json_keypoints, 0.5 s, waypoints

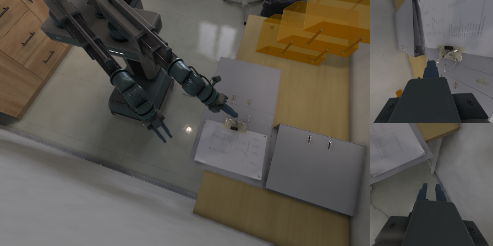R 492 556 72, 28 48 -83, 85 -52 -1, 22. L 319 808 117, -1 77 -64, 0 -64 -77, 0. Camera 639 725 778, -31 -15 -94, -32 95 -5
{"right": {"points": [458.1, 499.4, 172.4, 474.2, 567.2, 72.5, 509.8, 545.6, 72.2]}, "left": {"points": [320.1, 716.2, 194.5, 318.6, 801.6, 109.6, 318.6, 814.5, 124.9]}}

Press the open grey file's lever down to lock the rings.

{"right": {"points": [458.1, 499.7, 172.3, 474.2, 567.4, 72.4, 509.8, 545.8, 72.1]}, "left": {"points": [319.8, 703.4, 179.2, 318.6, 771.3, 79.7, 318.6, 786.8, 92.3]}}
